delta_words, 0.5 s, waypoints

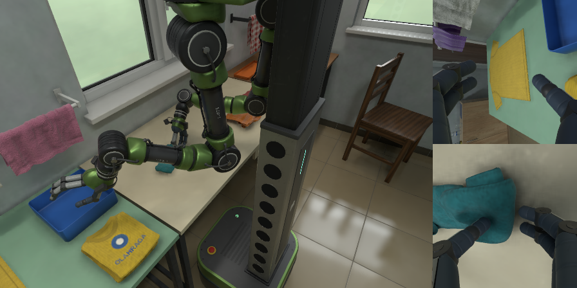R -206 798 996, -8 97 -22, 36 23 90, 36, tips 0 -27 145, 12 26 147, -12 26 146. L -455 592 501, -86 44 -24, 37 88 29, 70, tips 0 44 146, 12 -44 147, -12 -43 147. Base. Camera 979, -2 62 78, 100 3 0

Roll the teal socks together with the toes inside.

R left 1 down 12 near 1 tipaway 0 open 1t500499500i500500500m500499500 L right 0 close 1t500500500i500500500m500500500
